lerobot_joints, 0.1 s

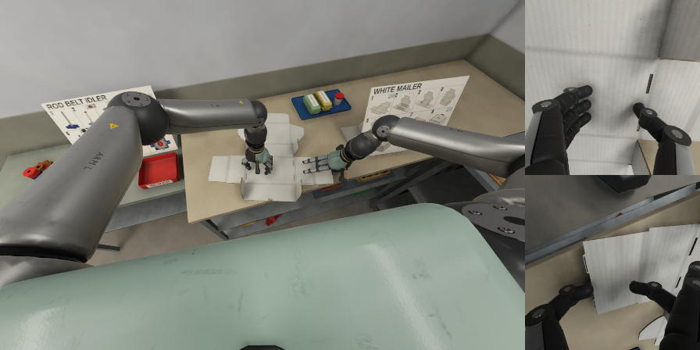R joints 46 73 -72 108 -55 -15 37, 443 -361 19, 18 17 -97, 18 96 20, 47, tips 0 -35 130, 23 102 129, 0 30 130, -23 102 129. L joints 82 -5 -114 68 -65 1 63, 510 -67 20, 0 -1 -100, 22 98 -1, 61, tips 0 40 145, 23 -37 147, 0 -39 147, -23 -39 147. Torso joints 840. Base. Head -11 62. Camera 115 -15 698, 46 -8 -88, -18 -98 0
{"right_j1.pos": 45.7, "right_j2.pos": 73.3, "right_j3.pos": -72.5, "right_j4.pos": 108.2, "right_j5.pos": -54.9, "right_j6.pos": -15.1, "right_j7.pos": 36.7, "right_grip.pos": 37, "right_thumb_x.pos": 0.0, "right_thumb_y.pos": -34.8, "right_thumb_z.pos": 129.8, "right_index_x.pos": 23.0, "right_index_y.pos": 102.4, "right_index_z.pos": 129.4, "right_middle_x.pos": 0.0, "right_middle_y.pos": 29.9, "right_middle_z.pos": 130.4, "right_ring_x.pos": -23.0, "right_ring_y.pos": 102.4, "right_ring_z.pos": 129.4, "left_j1.pos": 82.4, "left_j2.pos": -5.1, "left_j3.pos": -114.0, "left_j4.pos": 68.3, "left_j5.pos": -64.9, "left_j6.pos": 1.3, "left_j7.pos": 62.9, "left_grip.pos": 49, "left_thumb_x.pos": 0.0, "left_thumb_y.pos": 39.7, "left_thumb_z.pos": 145.1, "left_index_x.pos": 23.0, "left_index_y.pos": -37.3, "left_index_z.pos": 146.6, "left_middle_x.pos": 0.0, "left_middle_y.pos": -39.3, "left_middle_z.pos": 146.8, "left_ring_x.pos": -23.0, "left_ring_y.pos": -39.4, "left_ring_z.pos": 146.8, "t1.pos": 840.5, "forward.pos": 0.0, "left.pos": 0.0, "turn_left.pos": 0.0, "pan.pos": -10.6, "tilt.pos": 61.9}

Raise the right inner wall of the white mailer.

{"right_j1.pos": 48.8, "right_j2.pos": 71.2, "right_j3.pos": -71.4, "right_j4.pos": 111.1, "right_j5.pos": -62.1, "right_j6.pos": -18.7, "right_j7.pos": 42.8, "right_grip.pos": 27, "right_thumb_x.pos": 0.0, "right_thumb_y.pos": -31.8, "right_thumb_z.pos": 128.9, "right_index_x.pos": 23.0, "right_index_y.pos": 102.3, "right_index_z.pos": 129.5, "right_middle_x.pos": 0.0, "right_middle_y.pos": 30.2, "right_middle_z.pos": 130.5, "right_ring_x.pos": -23.0, "right_ring_y.pos": 102.3, "right_ring_z.pos": 129.5, "left_j1.pos": 81.7, "left_j2.pos": -5.4, "left_j3.pos": -114.6, "left_j4.pos": 67.5, "left_j5.pos": -64.3, "left_j6.pos": 1.1, "left_j7.pos": 62.5, "left_grip.pos": 49, "left_thumb_x.pos": 0.0, "left_thumb_y.pos": 39.1, "left_thumb_z.pos": 145.6, "left_index_x.pos": 23.0, "left_index_y.pos": -41.8, "left_index_z.pos": 147.5, "left_middle_x.pos": 0.0, "left_middle_y.pos": -39.9, "left_middle_z.pos": 147.6, "left_ring_x.pos": -23.0, "left_ring_y.pos": -38.7, "left_ring_z.pos": 146.7, "t1.pos": 839.8, "forward.pos": 0.0, "left.pos": 0.0, "turn_left.pos": 0.0, "pan.pos": -10.7, "tilt.pos": 61.9}
